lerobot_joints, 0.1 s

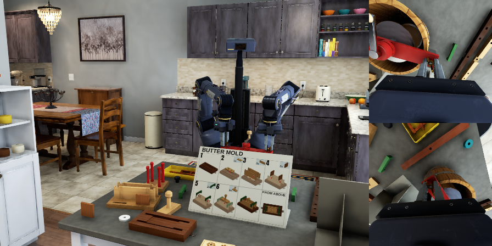R joints -29 45 -2 65 -16 79 160, 532 -6 236, 0 1 -100, -79 61 0, 16. L joints 6 38 22 65 -33 84 -159, 568 221 237, 0 0 -100, -7 100 0, 16. Torso joints 482. Base. Camera 2261 248 669, -95 -26 -18, -26 97 0
{"right_j1.pos": -29.5, "right_j2.pos": 45.5, "right_j3.pos": -2.1, "right_j4.pos": 64.9, "right_j5.pos": -16.2, "right_j6.pos": 79.3, "right_j7.pos": 159.8, "right_grip.pos": 14, "left_j1.pos": 6.0, "left_j2.pos": 38.4, "left_j3.pos": 21.9, "left_j4.pos": 65.5, "left_j5.pos": -33.1, "left_j6.pos": 83.8, "left_j7.pos": -158.9, "left_grip.pos": 14, "t1.pos": 481.7, "forward.pos": 0.0, "left.pos": 0.0, "turn_left.pos": 0.0}

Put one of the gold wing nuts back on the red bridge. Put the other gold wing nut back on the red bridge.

{"right_j1.pos": -30.8, "right_j2.pos": 45.8, "right_j3.pos": -4.9, "right_j4.pos": 64.6, "right_j5.pos": -14.0, "right_j6.pos": 79.2, "right_j7.pos": 170.7, "right_grip.pos": 0, "left_j1.pos": 7.1, "left_j2.pos": 39.0, "left_j3.pos": 24.0, "left_j4.pos": 65.2, "left_j5.pos": -34.4, "left_j6.pos": 84.5, "left_j7.pos": -170.5, "left_grip.pos": 0, "t1.pos": 481.6, "forward.pos": 0.2, "left.pos": 0.1, "turn_left.pos": 0.0}
